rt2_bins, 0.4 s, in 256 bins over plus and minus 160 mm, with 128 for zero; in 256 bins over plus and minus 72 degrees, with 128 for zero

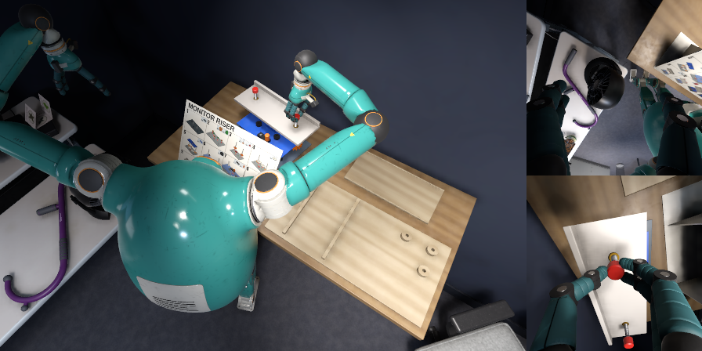R 469 -281 1036, -1 5 -100, -73 68 4, 15, tips 0 -16 145, 12 15 146, -12 16 146. L 332 410 1217, -1 -1 -100, 0 -100 1, 126, tips 0 75 145, 12 -74 147, -12 -74 147. Base. Camera -338 -286 1876, 53 10 -84, 13 -99 -3

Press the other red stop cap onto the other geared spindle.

0 128 128 122 128 128 128 255 128 128 128 128 127 128 128 128 129 128 128 128 128 128 128 0 128 128 128 128 128 128 128 128 128 128 128 128
